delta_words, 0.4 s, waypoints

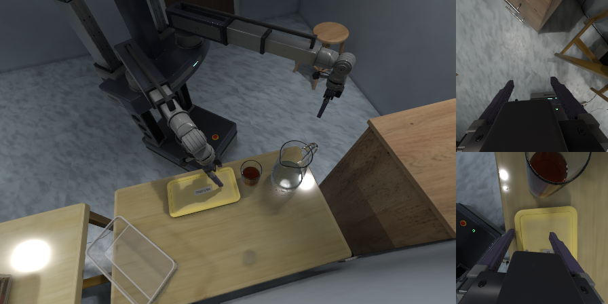R -79 758 342, 23 97 -3, 6 -4 -100, 76. L 393 765 665, 0 100 0, -52 0 -85, 80. Camera 795, -5 86 50, 100 6 0

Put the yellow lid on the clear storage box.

R left 86 down 5 away 14 tipnear 6 ccw 9 tipleft 13 close 57 L right 0
